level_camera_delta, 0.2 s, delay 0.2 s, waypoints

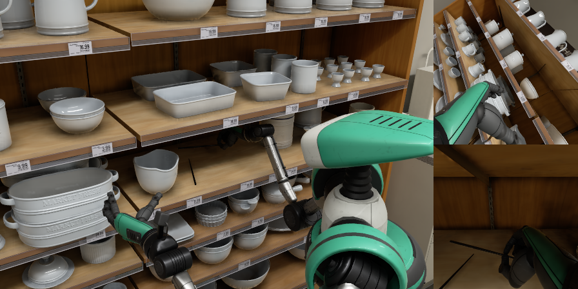R 13 701 1584, -68 73 5, -22 -26 94, 0, tips 18 36 106, 19 52 108, 7 44 67, -10 41 60, -21 41 54. L -194 548 922, -3 -17 99, 100 -2 2, 96, tips 15 12 123, 21 -106 124, 4 -106 125, -13 -107 122, -28 -104 102. Camera 760, 0 40 92, 100 -1 0

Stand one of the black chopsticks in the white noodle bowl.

R487482495512486509500t500502499i500497498m500500500r500500499l501500500 L500500500
